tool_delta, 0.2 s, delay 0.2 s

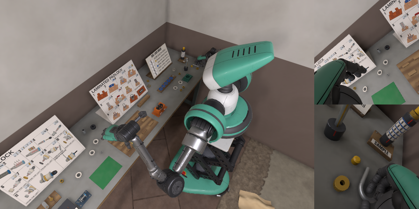R 410 1131 1424, 1 100 0, -83 1 56, 5, tips 17 33 106, 18 62 107, 6 43 74, -10 40 66, -21 39 60. L -177 746 406, 0 100 0, 82 0 -57, 96, tips 15 12 123, 21 -106 124, 4 -106 125, -13 -107 122, -28 -104 102. Base. Camera 1127, 0 77 64, 100 0 0

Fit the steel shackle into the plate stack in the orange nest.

R500500501500500500495t500503500i500493501m500500500r500500500l500500500 L500500500 B500500500
